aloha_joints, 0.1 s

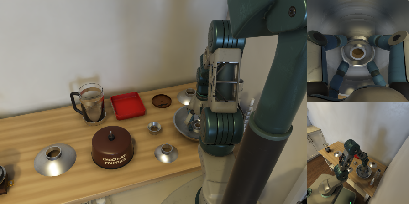R joints 33 1 23 133 0 24 -35, 437 -250 24, 0 0 -100, 100 3 0, 62, tips 0 -41 157, 41 0 157, 0 40 157, -41 0 157. Torso joints 591. Camera -186 433 914, 62 -44 -65, -56 -83 2
[0.574, 0.013, 0.395, 2.318, 0.004, 0.426, -0.616, 0.39, 0.000, -0.041, 0.157, 0.041, 0.000, 0.157, 0.000, 0.040, 0.157, -0.041, 0.000, 0.157, 0.591]

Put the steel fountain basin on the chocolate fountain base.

[0.574, 0.014, 0.312, 2.319, 0.005, 0.507, -0.617, 0.30, 0.000, -0.016, 0.147, 0.003, 0.000, 0.140, 0.000, 0.004, 0.140, -0.004, 0.000, 0.140, 0.592]
